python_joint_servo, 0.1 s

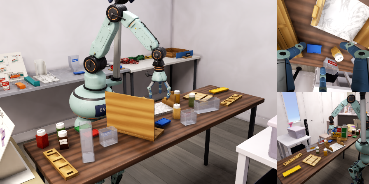R joints -26 19 112 -5 42 -44, 394 195 967, 1 1 -100, 29 96 1, 102, tips 0 -59 147, 51 30 146, -51 29 147. Torso joints 282. Base. Camera 1464 -823 1470, -74 59 -31, 63 78 -2
arm.servo_j([-0.450, 0.332, 1.955, -0.079, 0.725, -0.768])
arm.gripper.move(0.102)
arm.move_thumb(0.000, -0.059, 0.147)
arm.move_index(0.051, 0.030, 0.146)
arm.move_middle(-0.051, 0.029, 0.147)
torso.move(0.282)
base.move(0.000, 0.000, 0.000)

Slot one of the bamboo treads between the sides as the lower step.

arm.servo_j([-0.453, 0.333, 1.953, -0.082, 0.726, -0.762])
arm.move_index(0.051, 0.030, 0.147)
arm.move_middle(-0.051, 0.030, 0.147)
base.move(0.003, -0.007, 0.000)
